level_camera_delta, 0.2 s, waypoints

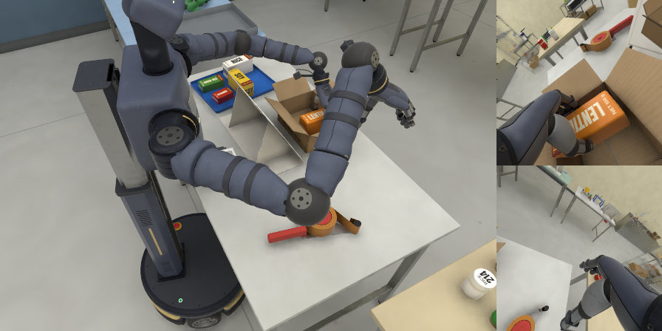R 319 580 660, 0 100 0, 98 0 18, 96, tips 15 -12 123, 21 106 124, 4 106 125, -13 107 122, -28 104 102. L 271 914 1069, -4 100 -2, -42 0 91, 52, tips 15 -7 124, 21 -74 126, 4 -74 125, -13 -75 121, -28 -88 110. Base. Camera 1024, -2 75 67, 100 3 0

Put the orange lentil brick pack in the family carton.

R499500499500500500500 L499526500500500500486t501463493i499521495m500512496r500504499l500499500 B500500500
